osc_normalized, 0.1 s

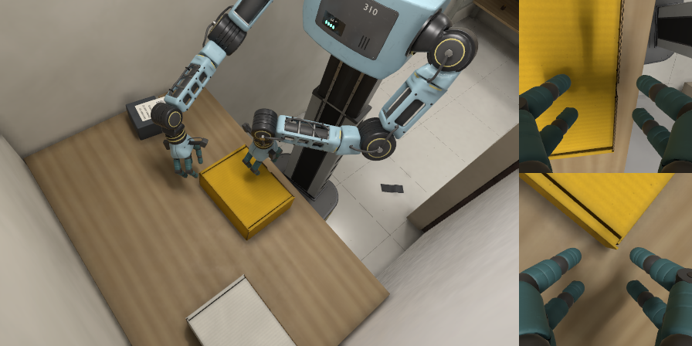R 500 -192 89, -6 36 -93, 86 50 14, 44, tips 18 -30 131, 19 30 131, -19 30 131, -19 -30 131. L 346 -27 138, -14 2 -99, -98 15 14, 59, tips 18 36 131, 19 -40 131, -19 -36 131, -19 36 131. Base. Camera 902 279 1129, -45 -25 -86, -65 75 12

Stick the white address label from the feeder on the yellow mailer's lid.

[0.000, 0.000, 0.000, 0.000, 0.000, 0.000, 0.22, 0.000, 0.000, 0.000, 0.000, 0.000, 0.000, 0.000, 0.000, 0.000, 0.000, 0.000, 0.000, 0.000, 0.000, 0.000, 0.000, 0.000, 0.000, -0.01, 0.000, 0.000, 0.000, 0.000, 0.000, 0.000, 0.000, 0.000, 0.000, 0.000, 0.000, 0.000, 0.000, 0.000, 0.000]
